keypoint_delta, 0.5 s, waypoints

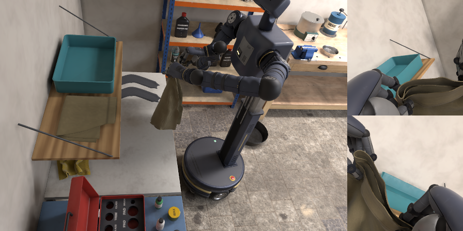R 170 914 1233, -53 83 -17, -85 -53 7, 0, tips 17 35 125, 22 50 126, 4 48 126, -12 47 122, -27 49 109. L 121 894 1113, -11 87 47, 75 39 -54, 0, tips 24 -55 118, 20 -71 125, 5 -41 122, -12 -55 122, -27 -87 110. Base. Camera 2204, 10 73 68, 99 -13 0

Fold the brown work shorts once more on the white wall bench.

R460523510499500502499499502t500520493i498488495m500494497r500501500l500500500 L454528513502502496502503496t496485491i500512497m501505497r500499500l500499500 B500500500
